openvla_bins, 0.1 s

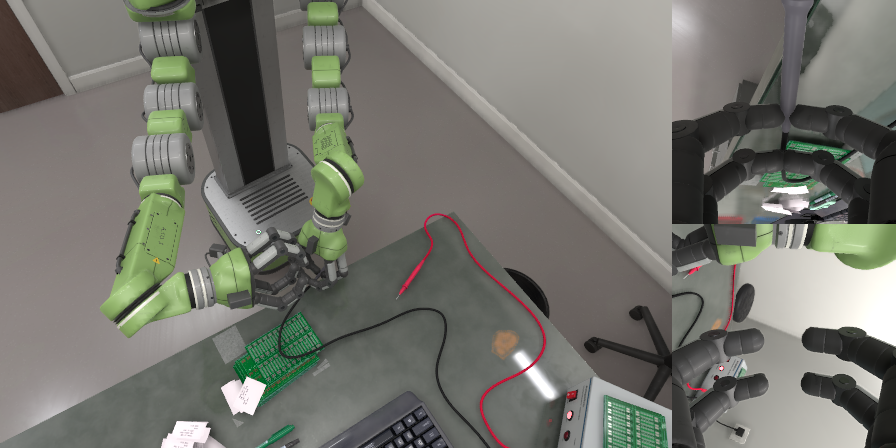R -51 65 708, 90 -19 39, 7 -83 -56, 24, tips 18 -20 131, 18 20 130, -18 20 130, -18 -20 130. L -46 118 908, -19 80 57, 82 45 -35, 2, tips 18 11 130, 18 -7 130, -18 -6 130, -18 6 130. Camera 865, 3 -55 -84

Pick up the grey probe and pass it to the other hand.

128 128 128 128 128 128 48 128 128 128 128 128 128 128 128 128 128 128 128 134 125 121 122 108 111 0 128 128 128 128 128 128 128 128 128 128 128 128
